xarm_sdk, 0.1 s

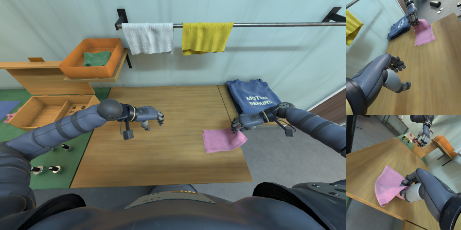R 400 -366 885, 0 25 -97, 1 97 25, 0, tips 15 42 122, 21 57 125, 4 56 124, -13 53 122, -27 55 109. L 407 72 972, 5 -9 -100, -44 89 -10, 44, tips 15 -17 124, 21 -76 125, 4 -76 125, -12 -77 121, -27 -79 109. Base. Head -3 54. Camera 123 -4 1454, 58 -3 -81, -5 -100 0
right.set_servo_cartesian([399.9, -366.4, 885.2, 165.5, -0.1, 179.3])
right.set_gripper_position(0)
right.move_thumb(15.4, 41.8, 122.5)
right.move_index(20.5, 56.6, 124.6)
right.move_middle(3.8, 56.1, 124.3)
right.move_ring(-12.5, 52.7, 121.9)
right.move_little(-27.1, 54.5, 109.3)
left.set_servo_cartesian([407.1, 71.7, 972.5, -174.3, 0.2, -153.8])
left.set_gripper_position(390)
left.move_thumb(15.0, -17.3, 124.3)
left.move_index(20.9, -76.4, 125.4)
left.move_middle(4.2, -76.4, 125.2)
left.move_ring(-12.1, -77.4, 121.4)
left.move_little(-27.4, -78.8, 109.2)
base.move(0.0, 0.0, 0.0)
head.move(-2.8, 54.5)

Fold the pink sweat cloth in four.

right.set_servo_cartesian([400.2, -346.3, 894.7, 172.0, 0.2, 179.3])
right.move_thumb(16.4, 52.5, 118.0)
right.move_index(20.8, 50.6, 122.0)
right.move_middle(4.0, 53.8, 123.2)
right.move_little(-27.0, 54.5, 109.3)
left.set_servo_cartesian([407.0, 71.7, 972.7, -174.3, 0.3, -153.7])
left.set_gripper_position(393)
left.move_thumb(15.1, -17.0, 124.3)
left.move_index(21.7, -76.2, 125.4)
left.move_middle(4.2, -76.3, 125.3)
left.move_ring(-12.1, -77.2, 121.4)
left.move_little(-27.3, -79.1, 109.2)
base.move(-0.1, 0.0, 0.0)
head.move(-2.7, 54.5)
